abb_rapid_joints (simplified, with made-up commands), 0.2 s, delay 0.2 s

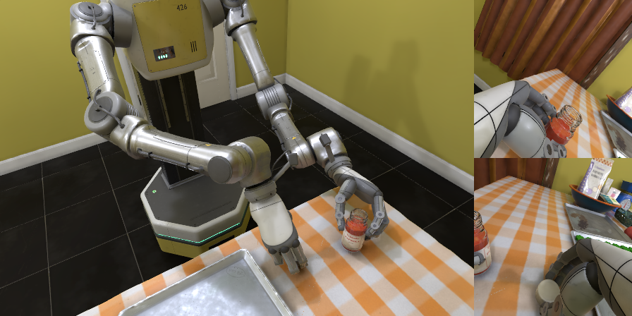R joints 67 21 -45 48 -145 60 -118, 849 -43 19, 10 26 -96, 94 -34 0, 32, tips 14 25 134, 26 74 135, 7 73 135, -11 43 71. L joints 39 6 -15 64 -2 -26 97, 884 91 54, 57 -74 -35, -79 -61 0, 36, tips 14 -24 134, 25 -76 135, 6 -77 135, -11 -75 132. Torso joints 611. Camera 1152 -303 598, -71 34 -62, 48 87 -7
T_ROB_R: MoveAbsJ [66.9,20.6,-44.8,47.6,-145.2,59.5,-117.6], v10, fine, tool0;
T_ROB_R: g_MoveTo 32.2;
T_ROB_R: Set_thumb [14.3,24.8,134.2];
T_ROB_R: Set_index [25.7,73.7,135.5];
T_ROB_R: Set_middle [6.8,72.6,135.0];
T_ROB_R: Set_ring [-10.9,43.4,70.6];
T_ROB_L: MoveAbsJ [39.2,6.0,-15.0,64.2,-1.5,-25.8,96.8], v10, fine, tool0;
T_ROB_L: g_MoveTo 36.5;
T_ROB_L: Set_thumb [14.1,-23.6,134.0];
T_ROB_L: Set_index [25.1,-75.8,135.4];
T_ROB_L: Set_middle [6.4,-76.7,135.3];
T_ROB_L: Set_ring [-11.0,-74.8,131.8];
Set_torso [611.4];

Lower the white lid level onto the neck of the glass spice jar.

T_ROB_R: MoveAbsJ [67.6,21.2,-44.8,48.6,-144.6,60.7,-117.5], v60, fine, tool0;
T_ROB_R: g_MoveTo 16.0;
T_ROB_R: Set_thumb [17.0,56.0,124.5];
T_ROB_R: Set_index [24.1,55.9,130.5];
T_ROB_R: Set_middle [6.6,59.4,129.8];
T_ROB_R: Set_ring [-10.9,43.4,66.0];
T_ROB_L: MoveAbsJ [39.0,5.9,-14.7,64.9,-1.6,-25.7,96.9], v20, fine, tool0;
T_ROB_L: g_MoveTo 20.6;
T_ROB_L: Set_thumb [18.9,-65.0,118.2];
T_ROB_L: Set_index [22.1,-51.8,127.4];
T_ROB_L: Set_middle [6.5,-63.7,131.2];
T_ROB_L: Set_ring [-11.0,-68.5,129.5];
